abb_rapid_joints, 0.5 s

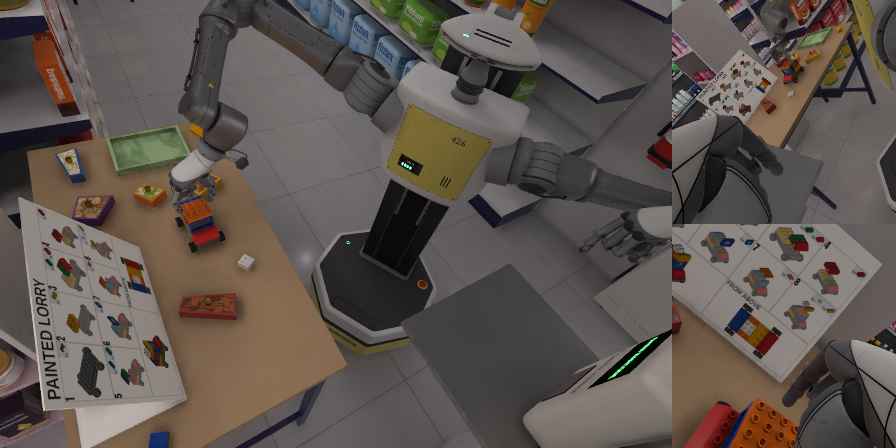R joints 107 101 -120 118 -118 53 -104, 510 -463 126, -1 -1 -100, 90 -44 0, 41, tips 12 11 134, 16 89 136, 7 47 80, -11 43 71. L joints -35 86 88 131 145 -94 -16, 270 397 379, 0 1 -100, -42 91 1, 55, tips 11 -2 134, 16 -100 136, 7 -47 80, -11 -44 71. Torso joints 614. Base. Camera 923 55 867, -60 -20 -77, -49 86 16
T_ROB_R: MoveAbsJ [107.0,101.1,-120.0,118.1,-118.4,53.4,-104.5], vmax, fine, tool0;
T_ROB_R: g_MoveTo 40.6;
T_ROB_R: Set_thumb [12.2,11.4,134.1];
T_ROB_R: Set_index [16.2,89.5,135.6];
T_ROB_R: Set_middle [6.8,46.9,80.1];
T_ROB_R: Set_ring [-10.6,43.3,71.0];
T_ROB_L: MoveAbsJ [-34.9,86.3,88.5,130.7,145.1,-93.7,-15.9], vmax, fine, tool0;
T_ROB_L: g_MoveTo 55.0;
T_ROB_L: Set_thumb [10.6,-2.0,133.8];
T_ROB_L: Set_index [16.2,-99.7,135.5];
T_ROB_L: Set_middle [6.6,-46.7,80.2];
T_ROB_L: Set_ring [-11.1,-43.8,71.3];
Set_torso [614.3];
Set_base [0.0,0.0,0.0];

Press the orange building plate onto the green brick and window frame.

T_ROB_R: g_MoveTo 15.6;
T_ROB_R: Set_thumb [14.7,27.7,134.1];
T_ROB_R: Set_index [16.3,69.7,135.6];
T_ROB_R: Set_middle [6.8,47.1,80.1];
T_ROB_R: Set_ring [-10.6,43.4,70.9];
T_ROB_L: g_MoveTo 54.9;
T_ROB_L: Set_thumb [10.2,-2.7,133.8];
T_ROB_L: Set_middle [6.6,-46.7,80.3];
T_ROB_L: Set_ring [-11.1,-44.1,70.5];
Set_base [-0.1,0.1,0.0];
